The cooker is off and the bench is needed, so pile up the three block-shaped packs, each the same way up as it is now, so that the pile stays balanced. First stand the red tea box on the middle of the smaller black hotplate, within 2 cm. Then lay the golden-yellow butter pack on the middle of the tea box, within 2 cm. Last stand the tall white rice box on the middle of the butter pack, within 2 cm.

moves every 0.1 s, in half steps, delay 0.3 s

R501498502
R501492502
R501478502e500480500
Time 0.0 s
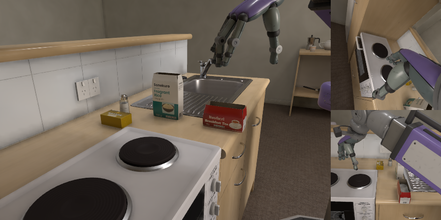C520 R542515360500600500404500473093t515490622i521603619m504605623r487605619l472601598e588475383

R499464503e499464503
R500456504e500458500
R502460504e500460500
R501472502e500472500
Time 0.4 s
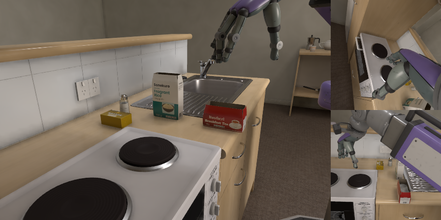C520 R542510360500600500404500473093t515490622i521603619m504605623r487605619l472601598e588471383

hold
hold
hold
hold
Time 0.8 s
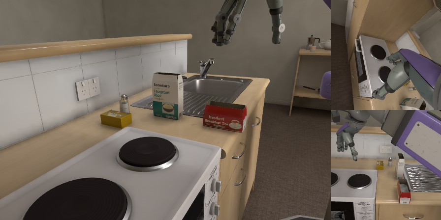C520 R542505360500600500404500473093t515490622i521603619m504605623r487605619l472601598e588465383

hold
R497508520497516495500t500501500i500499500m500499500r500499500
R494520538493532488500
R491528550491544484500
R488532557490550482500
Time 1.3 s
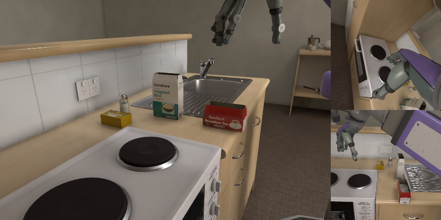C520 R542505361500600500404500474093t515490622i521603619m504605623r487605619l472601598e587465384

R490536560490554482500
R491536562491556484500
R494536563494556485500
R494536563495556487500
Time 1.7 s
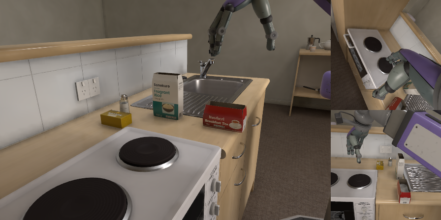C520 R541510369509599493400510501093t515491622i521602619m504604623r487604620l472601598e584468387

R496536564496556489500
R499538564498556488500
R500538566499558489500
R502538565501558490500
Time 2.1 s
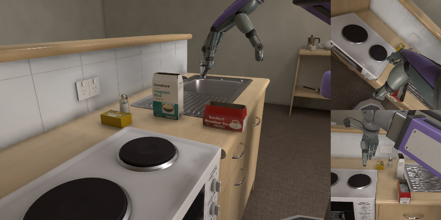C520 R539519383515597480413523544093t515491622i521602619m504604623r487604619l472601598e579474394

R504538564502556492500
R506538565503558494500
R509538566505558493500
R512538567508556493500
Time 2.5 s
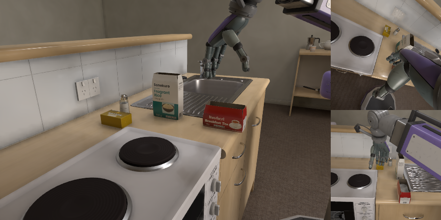C520 R539528396512595473441529575093t515491622i521602619m504604623r487604619l472601598e575480400

R516538566509556495500
R519538567511558494500
R521536566511558496500
R523538567513556495500
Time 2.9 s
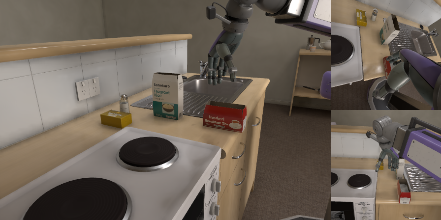C520 R541536410505596472479528594093t515491622i521602619m504604623r487604619l472601598e572486406

R527536565516554496500
R528534562516554496500
R527528553516546496500
R522522540514534497500
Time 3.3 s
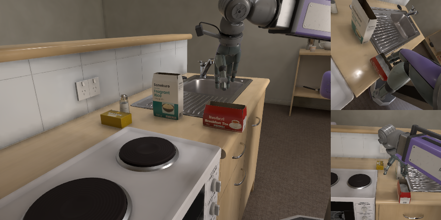C520 R545545425498598479520521596093t515491622i521602619m504604623r487604619l472601598e569494413

R512510521508518498500
R504502507
hold
hold
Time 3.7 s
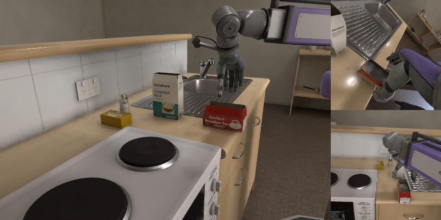C520 R550550435495599491548511587093t515491622i521602619m504604623r487604619l472601598e567499417

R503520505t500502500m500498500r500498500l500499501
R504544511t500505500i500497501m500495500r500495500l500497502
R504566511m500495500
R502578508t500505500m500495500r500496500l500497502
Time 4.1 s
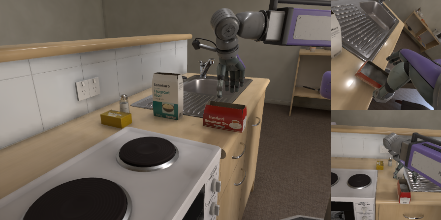C520 R551552435495599491549510586093t515492622i521602619m504604623r488604620l472601599e567501417

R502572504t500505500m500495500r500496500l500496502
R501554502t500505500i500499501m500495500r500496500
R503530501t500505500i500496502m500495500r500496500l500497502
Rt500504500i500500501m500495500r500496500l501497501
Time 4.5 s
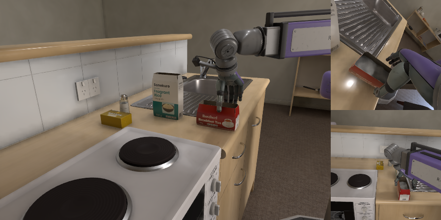C520 R551567437496600491549510586085t515498622i521599620m504597623r488598620l472597601e568513418

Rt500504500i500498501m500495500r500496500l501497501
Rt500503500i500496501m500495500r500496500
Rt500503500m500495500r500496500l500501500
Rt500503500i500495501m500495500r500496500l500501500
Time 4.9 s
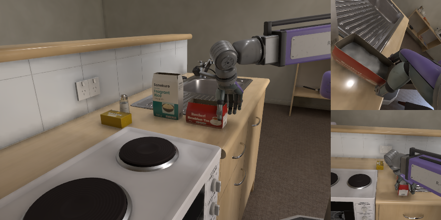C520 R551571437495600491549510586076t515503622i521598621m504591623r488592620l472593603e568516418

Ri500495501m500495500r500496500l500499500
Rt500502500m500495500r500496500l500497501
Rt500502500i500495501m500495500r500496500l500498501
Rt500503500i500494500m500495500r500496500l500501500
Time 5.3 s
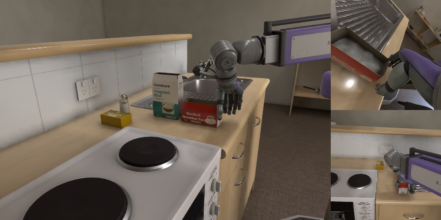C520 R551571437495599491549510586066t515507622i521591622m504585623r488587620l472593603e568516418

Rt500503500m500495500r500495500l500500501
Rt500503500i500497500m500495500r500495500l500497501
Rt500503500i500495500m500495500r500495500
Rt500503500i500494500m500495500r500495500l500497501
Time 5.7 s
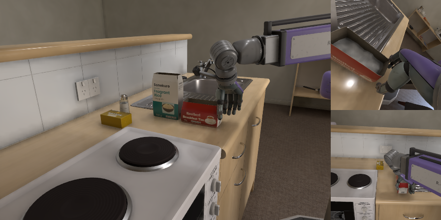C520 R551571437495599491549510586056t515510622i521584623m504578623r488582620l472592603e568516418

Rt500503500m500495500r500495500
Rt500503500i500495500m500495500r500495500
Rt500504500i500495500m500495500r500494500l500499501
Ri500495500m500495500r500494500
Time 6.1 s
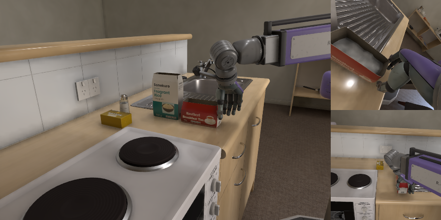C520 R551571437495599491549510586047t515514622i521579623m504572623r488576620l472588605e568516418

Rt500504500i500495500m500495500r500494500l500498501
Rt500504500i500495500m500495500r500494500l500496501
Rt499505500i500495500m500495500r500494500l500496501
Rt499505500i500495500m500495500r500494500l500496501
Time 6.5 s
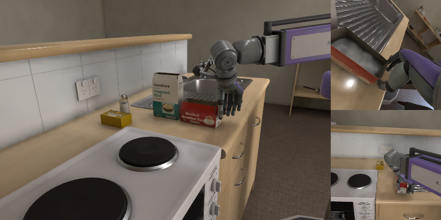C520 R551571437495599491549510586037t516518622i521573623m504566623r488569620l472586605e568516418

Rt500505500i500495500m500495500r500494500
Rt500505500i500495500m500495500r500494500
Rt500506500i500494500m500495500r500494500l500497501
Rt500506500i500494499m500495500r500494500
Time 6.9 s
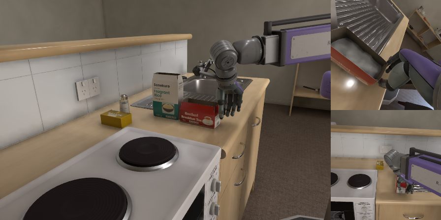C520 R551571437495599491549510586025t515524622i521568623m504559623r488561620l472581606e568516418

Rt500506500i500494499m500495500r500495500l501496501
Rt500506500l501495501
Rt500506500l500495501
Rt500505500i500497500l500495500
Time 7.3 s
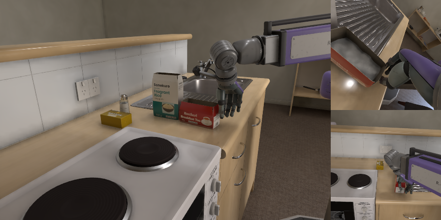C520 R551571437495599491549510586011t515531622i521561622m504553623r488553620l472578607e568516418

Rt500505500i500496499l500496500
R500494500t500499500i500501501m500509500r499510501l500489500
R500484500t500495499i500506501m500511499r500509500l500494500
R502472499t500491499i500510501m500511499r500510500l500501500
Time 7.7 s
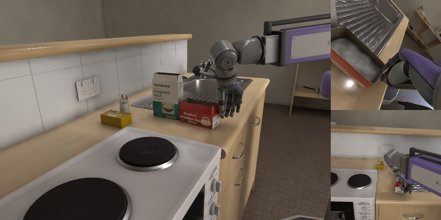C520 R551571437495599491549510586002t515537622i521557622m504551623r488552620l472571608e568516418

R504466500t500489500i500511501m500512500r500508499l500508500
R504464500t500488500i500511500m500513500r500512499l501508500
R503466501501502502500t500488500i500511499m500513500r500513500l501509499
R498466501t500489500i500511499m500511500r500512500l500510498
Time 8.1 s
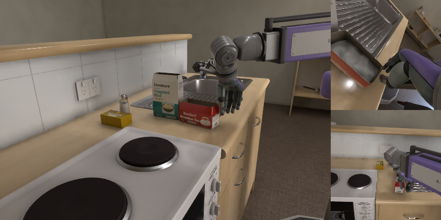C520 R552566437495599491549510586021t515529622i521567623m504565622r487564620l472569608e568512418

R495466503501502502500t500489500i500511500m500511500r500512500l500509498
R489468506501504502500t500489500i500511500m500511500r500512500l500509498
R486472508502506504500t500488500i500511499m500511500r500512500l500509497
R478478510502506504500t500489500i500510499m500511500r500511500l500508497
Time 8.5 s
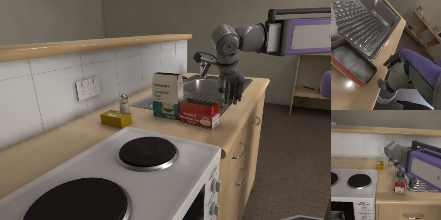C520 R551559437494599492550510586050t515515622i521581623m504580623r487580620l473581606e568506418

R475484512502506504500t500489500i500510498m500511500r500510500l500508497
R471490514502506504500t500489500i500510498m500511500r500510500l500508496
R471494514502506504500t500490500i500508498m500509500r500507500l499508496
R471498514503506505500m500506500r500504500l499507497
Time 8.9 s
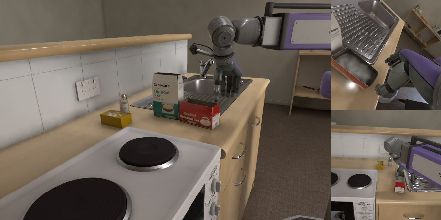C520 R547554439492599493554510584079t515501622i521594622m504595623r487595620l473592603e564502419

R471500514503506505500r500504500
R470500512504506503500
R468500513504506503500
R469502515502504504500
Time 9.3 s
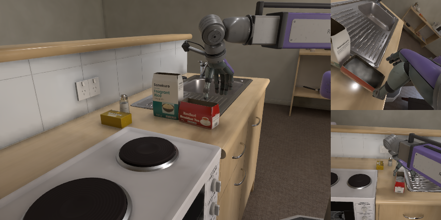C520 R540554441489599496557510582093t515491622i521602620m504604623r487603620l472601599e558502421

R472502515502504504500
R475500514
hold
R496498502
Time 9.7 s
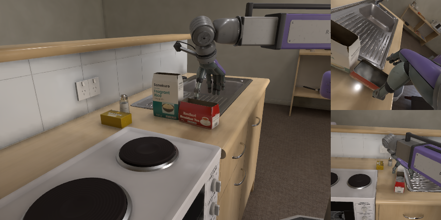C520 R534554444487599498560510580093t515491622i521602619m504604623r487605620l471601599e552503422

hold
hold
hold
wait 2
R503498501
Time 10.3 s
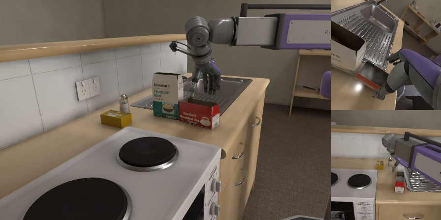C520 R532554445486599498560510579093t515491622i521602619m504604623r487605620l472601599e550503423

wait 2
R501516502t500501500i500499500m500499500
R500536500t500504500i500496501m500495500r500497500l500497502
R500556500498502501500t500505500i500497501m500495500r500496500
R500566500t500505500m500495500r500496500l500497502
R501560502t500505500m500495500r500496500l501496502
R503544501t500505500i500497501m500495500r500496500
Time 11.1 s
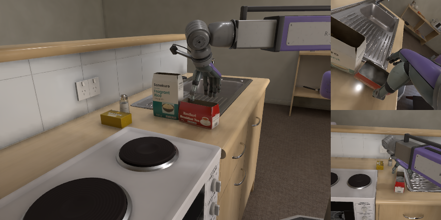C520 R532559445486599498560510579092t515494622i521600620m504601623r487603620l471599600e550508423

R503524501t500505500i500496501m500495500l500496502
Rt500505500i500496501m500495500r500497499l500496502
Rt500504500i500496501m500495500r500497499l500496502
Rt500501500m500495500r500496500l500496502
